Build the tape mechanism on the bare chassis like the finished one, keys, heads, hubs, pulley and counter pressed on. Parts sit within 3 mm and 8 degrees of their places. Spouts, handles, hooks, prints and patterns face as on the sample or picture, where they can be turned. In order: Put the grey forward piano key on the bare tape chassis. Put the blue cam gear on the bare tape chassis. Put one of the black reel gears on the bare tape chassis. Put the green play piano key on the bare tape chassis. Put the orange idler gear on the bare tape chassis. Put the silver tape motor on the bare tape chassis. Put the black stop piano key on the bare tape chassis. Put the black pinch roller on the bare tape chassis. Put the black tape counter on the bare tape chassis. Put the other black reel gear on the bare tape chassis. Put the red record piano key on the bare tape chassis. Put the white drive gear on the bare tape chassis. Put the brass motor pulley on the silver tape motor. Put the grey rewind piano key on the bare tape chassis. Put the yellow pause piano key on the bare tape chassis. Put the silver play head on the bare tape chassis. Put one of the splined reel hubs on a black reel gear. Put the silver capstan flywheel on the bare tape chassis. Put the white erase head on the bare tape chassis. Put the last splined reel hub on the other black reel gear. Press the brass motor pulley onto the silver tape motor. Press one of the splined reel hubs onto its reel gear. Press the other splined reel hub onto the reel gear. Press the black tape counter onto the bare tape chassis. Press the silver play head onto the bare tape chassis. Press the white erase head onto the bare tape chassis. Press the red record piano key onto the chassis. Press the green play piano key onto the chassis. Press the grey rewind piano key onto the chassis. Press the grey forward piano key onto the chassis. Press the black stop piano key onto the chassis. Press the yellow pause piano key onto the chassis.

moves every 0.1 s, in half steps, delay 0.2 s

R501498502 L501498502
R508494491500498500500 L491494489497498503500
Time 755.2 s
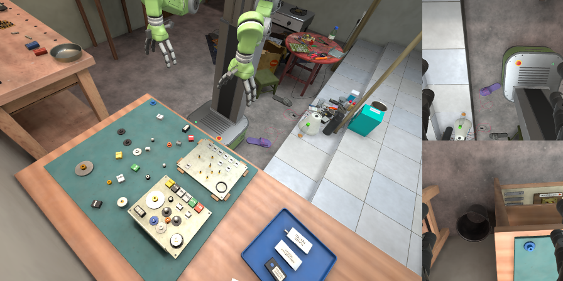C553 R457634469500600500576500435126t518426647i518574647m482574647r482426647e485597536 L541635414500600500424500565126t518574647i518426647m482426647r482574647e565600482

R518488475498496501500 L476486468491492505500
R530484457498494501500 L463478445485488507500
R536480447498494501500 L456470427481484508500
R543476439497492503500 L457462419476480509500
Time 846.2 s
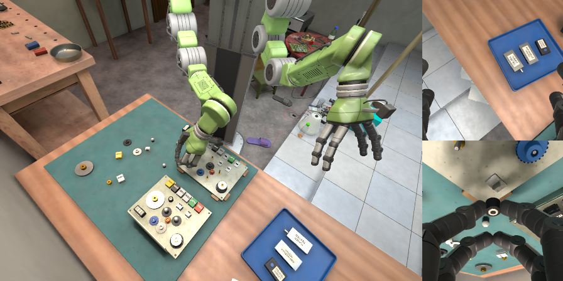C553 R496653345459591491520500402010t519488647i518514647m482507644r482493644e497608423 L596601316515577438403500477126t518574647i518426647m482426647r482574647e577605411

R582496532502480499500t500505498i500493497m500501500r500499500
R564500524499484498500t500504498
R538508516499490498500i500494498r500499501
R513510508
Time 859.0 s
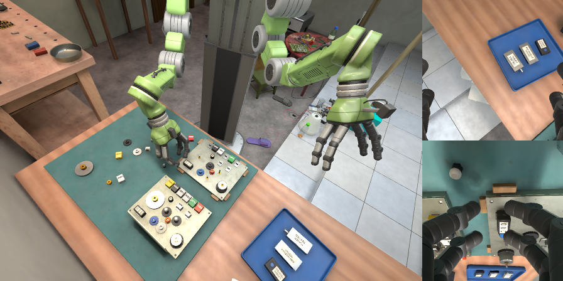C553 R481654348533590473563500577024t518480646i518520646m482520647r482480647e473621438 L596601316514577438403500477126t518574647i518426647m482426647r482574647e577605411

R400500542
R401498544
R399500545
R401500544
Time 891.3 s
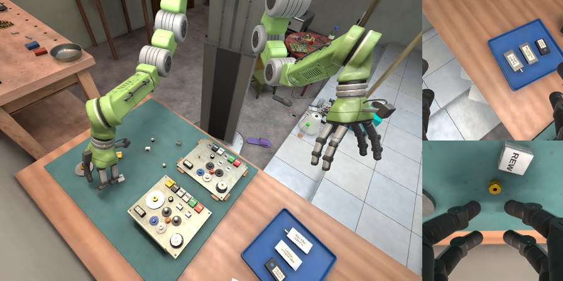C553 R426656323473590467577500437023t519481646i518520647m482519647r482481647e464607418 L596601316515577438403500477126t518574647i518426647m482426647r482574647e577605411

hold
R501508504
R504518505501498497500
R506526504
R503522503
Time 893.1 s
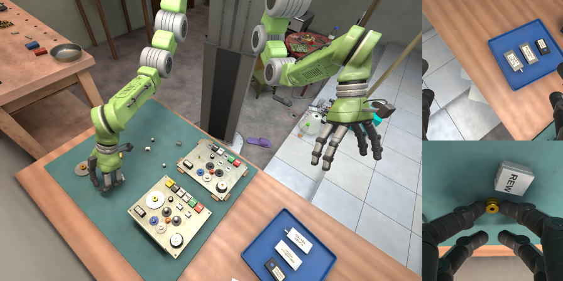C553 R428663323474591467578500437011t519487647i518514647m482511647r482489647e464609418 L596601316515577438403500477126t518574647i518426647m482426647r482574647e577605411

Rt500507496i500488494m500491495r500509495e502510499
Rt500506497i500491496m500494497r500506497
R501490504t500503499i500495499m500499500r500501500
R505476502i500497499m500501501r500499501
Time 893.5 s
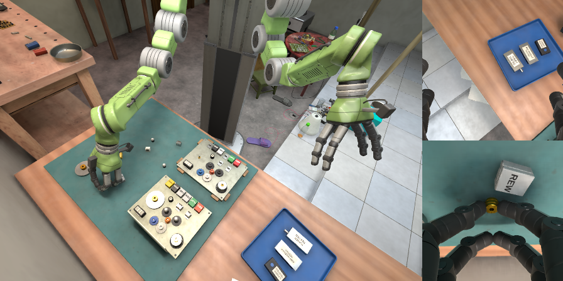C553 R428663323474591467578500437009t519487646i518512646m482506644r482494644e464609418 L596601316515577438403500477126t518574647i518426647m482426647r482574647e577605411

R526464501498502501500
R555458499
R581462501
R596472500i500495498
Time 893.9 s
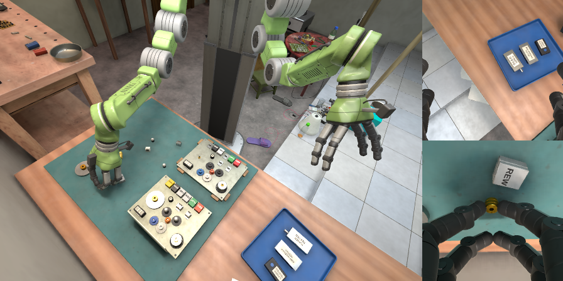C553 R431658323473591467578500437010t519487646i518513646m482508645r482493645e467609419 L596601316515577438403500477126t518574647i518426647m482426647r482574647e577605411

R602482499t500504498i500494498m500498499r500502499
R604488499i500495498m500499499r500501499
R604490499t500503499i500496499r500500499
R604492499
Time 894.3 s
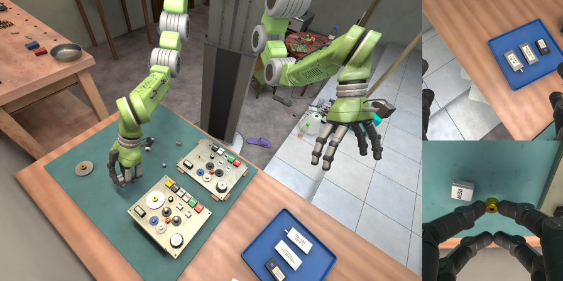C553 R451653323473590467577500437010t519487646i518513646m482507645r482493645e476609419 L596601316515577438403500477126t518574647i518426647m482426647r482574647e577605411

R604492499m500501500
R604490499m500499500r500501500
R604492499
R604492499
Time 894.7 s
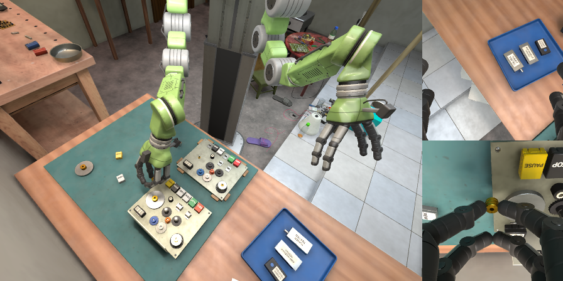C553 R472651322473590467577500437010t519487646i518513647m482508644r482492644e485607418 L596601316515577438403500477126t518574647i518426647m482426647r482574647e577605411

R604490499
R604490499
R604492499
R604492499
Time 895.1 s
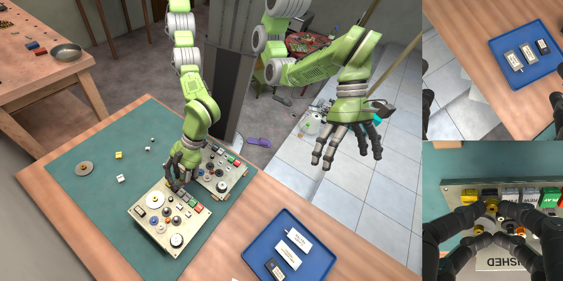C553 R494650321473590467577500437010t519487646i518513647m482507645r482492645e495603416 L596601316515577438403500477126t518574647i518426647m482426647r482574647e577605411

R600490500
R592492501
R571498502
R543504501
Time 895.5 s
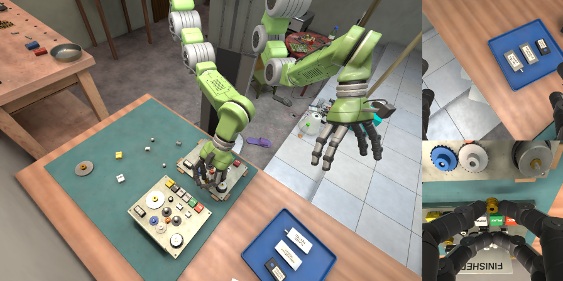C553 R515648320473590467577500437010t519487646i518513647m482507645r482492645e506596413 L596601316515577438403500477126t518574647i518426647m482426647r482574647e577605411

R518508502
hold
hold
R497498503
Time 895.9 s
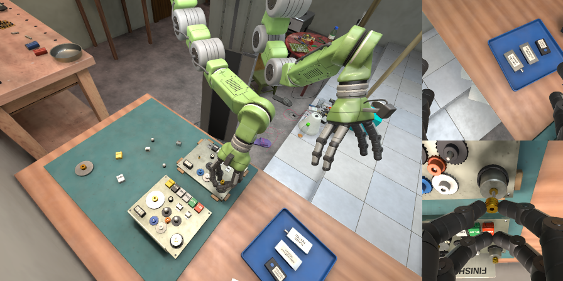C553 R524650320473590467577500437010t519487646i518513647m482507645r482492645e509593411 L596601316515577438403500477126t518574647i518426647m482426647r482574647e577605411

hold
hold
R501500504
R501504504
R501506502
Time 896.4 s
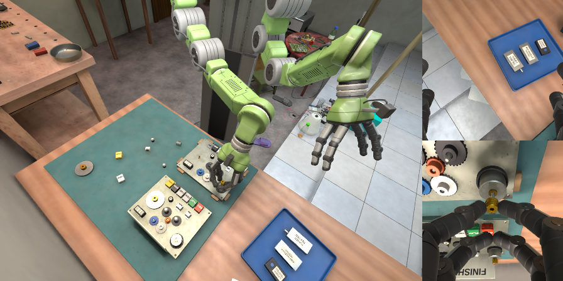C553 R524650320473591467577500437010t519487646i518513647m482507645r482492645e509594411 L596601316514577438403500477126t518574647i518426647m482426647r482574647e577605411

R498506501
R499506503
R499508504
R499510504
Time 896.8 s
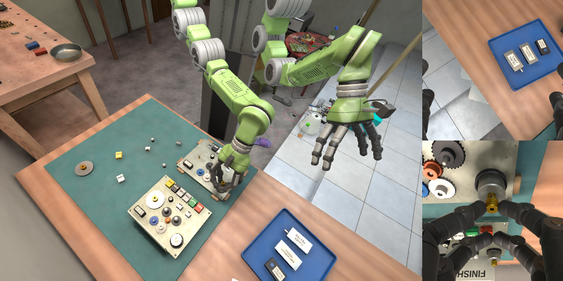C553 R524651320473591467577500437010t519487646i518513647m482507645r482492645e509594411 L596601316514577438403500477126t518574647i518426647m482426647r482574647e577605411

R498512505
R498510505
Rt500505498i500494498m500498499r500502499e501510496
Rt500506498i500493498m500497499r500504499
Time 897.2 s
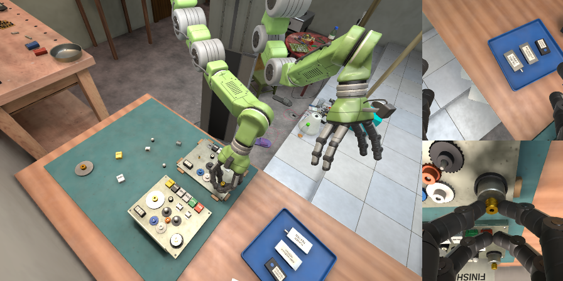C553 R524653320473590467577500437010t519487646i518513646m482507645r482492645e509594411 L596601316514577438403500477126t518574647i518426647m482426647r482574647e577605411

Ri500492497m500496498
Rt500505498i500493498m500497499
Rt500501500i500498500m500499500r500501500
Rt500499500i500501500m500501500r500499500
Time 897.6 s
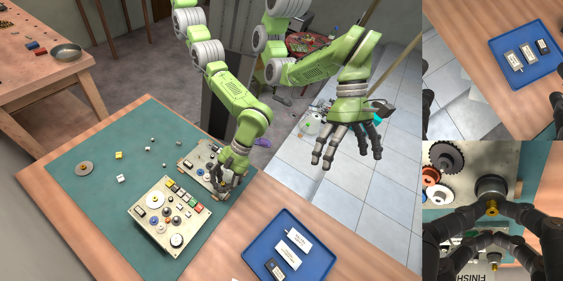C553 R524653320473591467577500437009t518488646i518513646m482507644r482493645e509595411 L596601316514577438403500477126t518574647i518426647m482426647r482574647e577605411

Rt500498500i500502500m500502500r500498500
Rt500498500i500502500m500502500r500497500
Rt500497500i500503500m500503500r500496500
Rt500494500i500507501m500508501r500492501
Ri500510501m500510501r500491501
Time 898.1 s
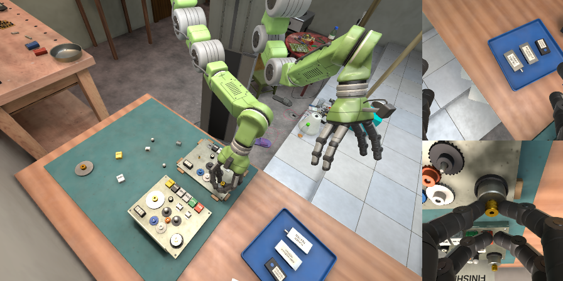C553 R524654320473591467577500437012t518485646i518513646m482509645r482491645e509595411 L596601316514577438403500477126t518574647i518426647m482426647r482574647e577605411

Ri500511502m500509501r500492501
Ri500511502m500506501r500494501
R499496503i500502501
R497480503500500500500i500498500
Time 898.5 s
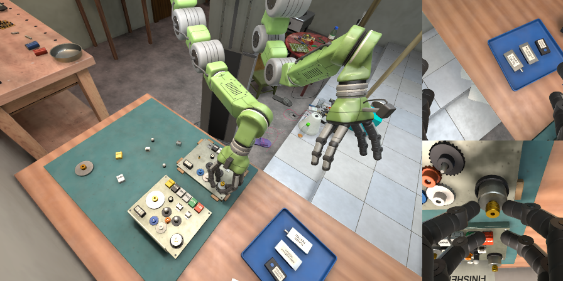C553 R524654320473591467577500437026t518480646i518522646m482518646r482482646e509595411 L596601316514577438403500477126t518574647i518426647m482426647r482574647e577605411

R491468503
R460468506500506500500
R425480510500510500500
R402492510500514500500i500499500
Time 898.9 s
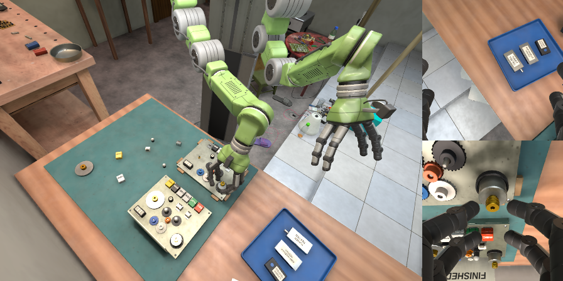C553 R523650320473591467577500437027t518480646i518522647m482520646r482480646e507595412 L596601316514577438403500477126t518574647i518426647m482426647r482574647e577605411

R393500511500514500500m500501500
R391506512500514500500
R391506512501514502500
R393506511501514502500
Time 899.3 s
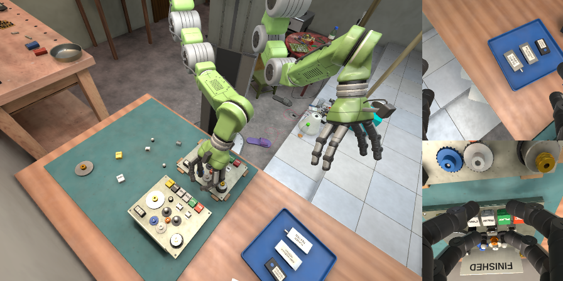C553 R503649322471591470571500430026t518480646i518521647m482521646r482480646e497601415 L596601316514577438403500477126t518574647i518426647m482426647r482574647e577605411

R393506511500514500500
R391508512500514500500
R391506512500516500500
R391506512501514502500
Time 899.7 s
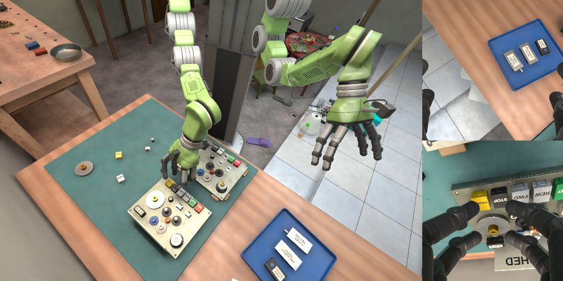C553 R481651324468591473564500423026t518480646i518521647m482521646r482480646e488604417 L596601316514577438403500477126t518574647i518426647m482426647r482574647e577605411

R393506511499514503500
R393506511499514503500
R393506511500514500500
R398506511500514500500
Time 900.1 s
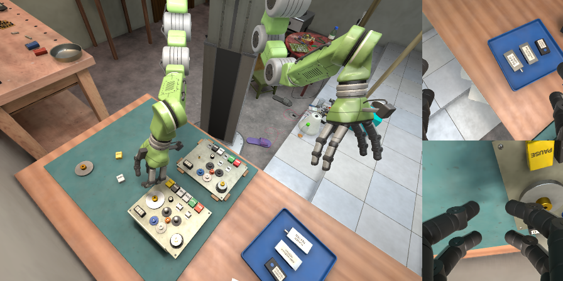C553 R459652325465591476556500417026t518480646i518521647m482521646r482480646e479605417 L596601316514577438403500477126t518574647i518426647m482426647r482574647e577605411

R408508510500512500500
R435512509500508500500
R463516505498506501500
R485514505
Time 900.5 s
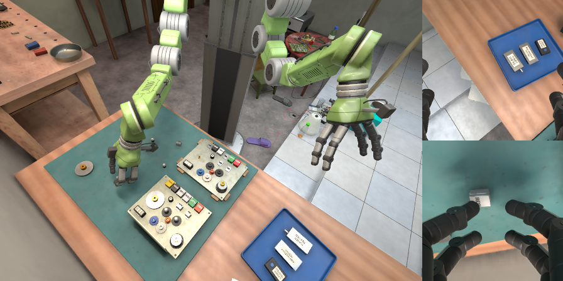C553 R438654327463591480548500412026t518480646i518521647m482521646r482480646e471604416 L596601316514577438403500477126t518574647i518426647m482426647r482574647e577605411

hold
hold
hold
R501506502500492500500t500496500i500503500m500503500r500497500
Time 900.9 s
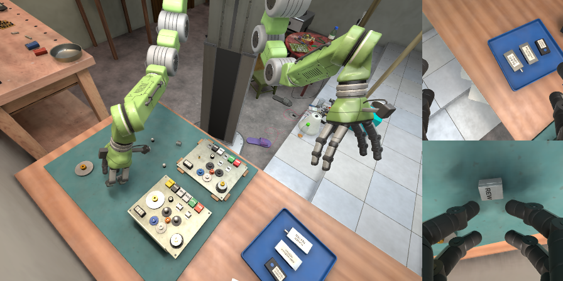C553 R435656327462591480546500411026t518480646i518521647m482521646r482480646e470605416 L596601316514577438403500477126t518574647i518426647m482426647r482574647e577605411

R501516502500486500500t500495500i500504500m500504500r500495500
R501522504500484500500i500504500
R501522504500484500500
R499518503m500501500
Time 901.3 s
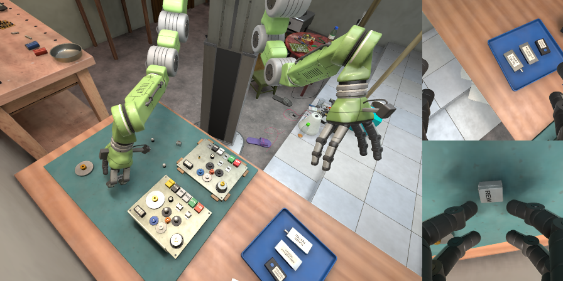C553 R436659327464591478552500414032t518476646i518524647m482524646r482476646e470607418 L596601316514577438403500477126t518574647i518426647m482426647r482574647e577605411

R499514503500496500500
hold
R499502503
hold
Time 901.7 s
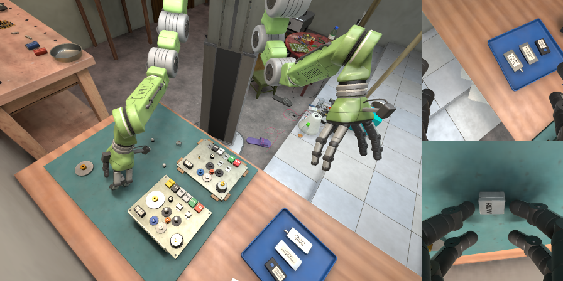C553 R436662327465591476557500418035t518475646i518525647m482525646r482475646e470609419 L596601316515577438403500477126t518574647i518426647m482426647r482574647e577605411

hold
Rt500502500i500497500m500498500r500502500
Rt500508500i500491500m500492500r500508500
Rt500506500i500495499m500495500r500506500
Rt500507498i500488496m500489497r500511497
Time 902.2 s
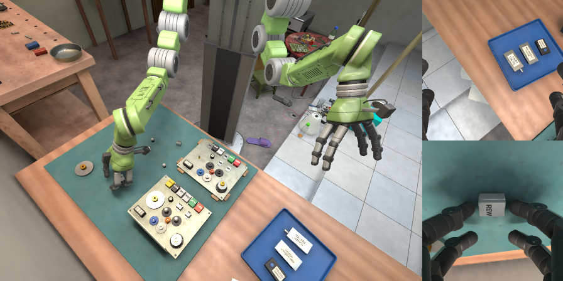C553 R436663327465591476557500418029t518477646i518523647m482523646r482477646e470609419 L596601316515577438403500477126t518574647i518426647m482426647r482574647e577605411

Rt500516493i500475489m500476490r500524490
Rt500525488i500464481m500465481r500534481
R501496504t500526487i500463480m500471483r500528483
R504480505500504500500t500528487i500463480m500477487r500523487
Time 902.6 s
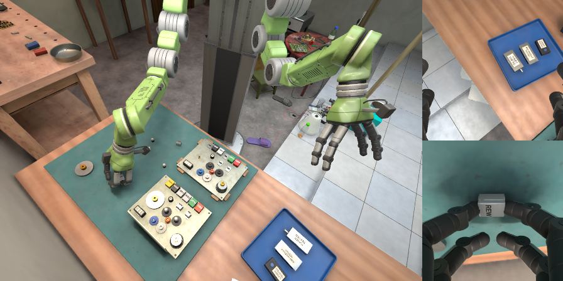C553 R436663327465591476557500418020t518481646i518517645m482505641r482495641e470609419 L596601316515577438403500477126t518574647i518426647m482426647r482574647e577605411

R511464507500510500500
R536454512500520500500
R563454522500530500500t500526487i500462479m500477486r500523486
R585462529500536500500
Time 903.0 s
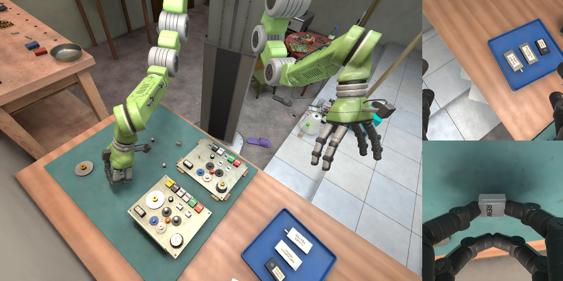C553 R439657328463591479551500414019t518483646i518518646m482505641r482495641e472607418 L596601316515577438403500477126t518574647i518426647m482426647r482574647e577605411

R594474532500540500500
R601484534500540500500
R601488532500540500500
R601494534501540497500
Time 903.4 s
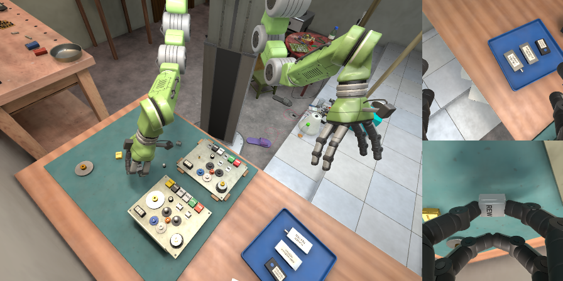C553 R457651335459590488526500404019t518483646i518518646m482505641r482495641e481604419 L596601316515577438403500477126t518574647i518426647m482426647r482574647e577605411

R601498534501540497500
R603498533500538500500
R603498533500538500500
R601498534502540499500
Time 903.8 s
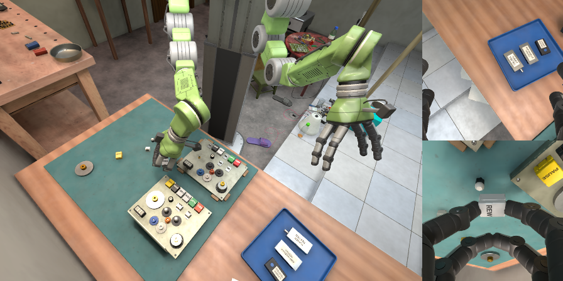C553 R478650341457590500499500400019t518483646i518518646m482505641r482495641e491598417 L596601316515577438403500477126t518574647i518426647m482426647r482574647e577605411

R601500534501540497500
R601500534499540498500
R600498534499538498500
R601498534500538500500
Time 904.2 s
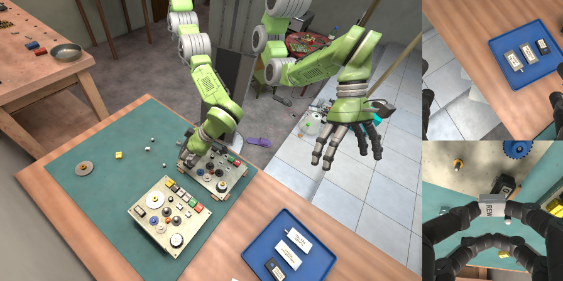C553 R500651348459590512472500404019t518483646i518518646m482505641r482495641e501589414 L596601316515577438403500477126t518574647i518426647m482426647r482574647e577605411

R601500532500538500500
R596504531499538498500
R585508529499534498500
R556518520499524498500
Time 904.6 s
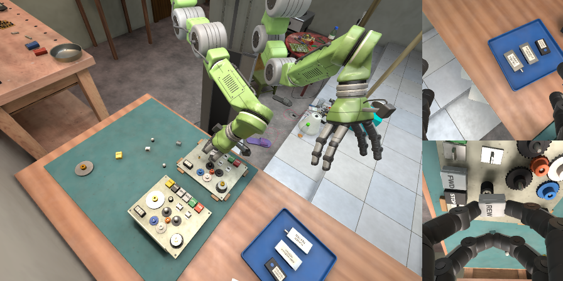C553 R521651354463590522447499415019t518483646i518518646m482505641r482495641e511579409 L596601316515577438403500477126t518574647i518426647m482426647r482574647e577605411

R526522512499514498500
R506518506
hold
hold
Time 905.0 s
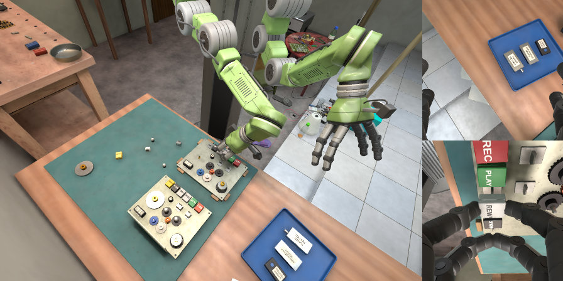C553 R529655357466590527437500422019t518483646i518518646m482505641r482495641e515578407 L596601316515577438403500477126t518574647i518426647m482426647r482574647e577605411

hold
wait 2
R498498505
R496498506
hold
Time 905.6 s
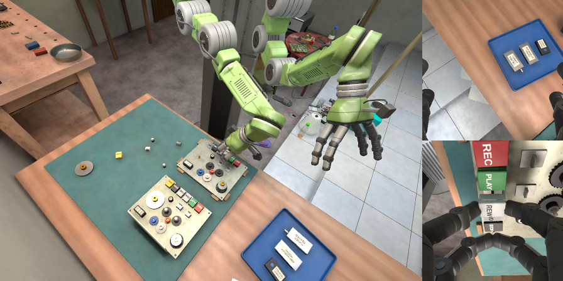C553 R529655357467591526437500422019t518483646i518518646m482505641r482495641e515578407 L596601316514577438403500477126t518574647i518426647m482426647r482574647e577605411

hold
hold
R498500505500498500500
R496504506499496498500e498516505
R496506506
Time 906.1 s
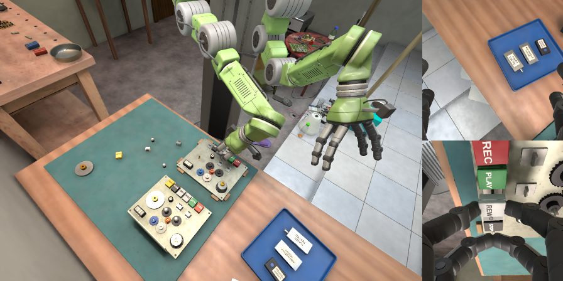C553 R529655357467591526438500422019t518483646i518518646m482505641r482495641e515578407 L596601316514577438403500477126t518574647i518426647m482426647r482574647e577605411

R496506506
R497504503
R499508503
R498514505
